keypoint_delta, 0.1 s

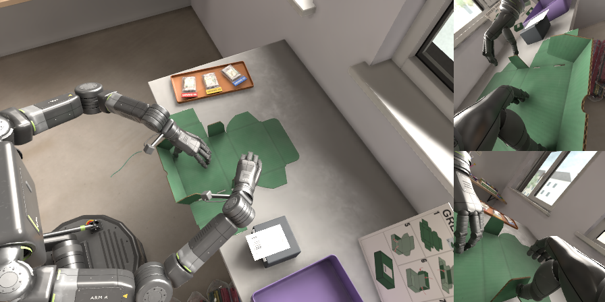R 70 977 485, 11 87 48, 19 -49 85, 60, tips 15 10 125, 21 84 125, 4 84 125, -12 85 122, -27 87 110. L -117 1042 557, 3 100 0, -94 3 34, 96, tips 15 12 122, 21 -106 124, 5 -104 125, -13 -107 122, -28 -104 102. Base. Camera 1817, 1 87 50, 100 -1 0

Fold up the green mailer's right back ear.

R491504524501498499499505493t501500499i500500500m500500500r500500500l500500500 L501519500493496500493503500t501496501i500500500m499495502r500500500l500500501 B500500500
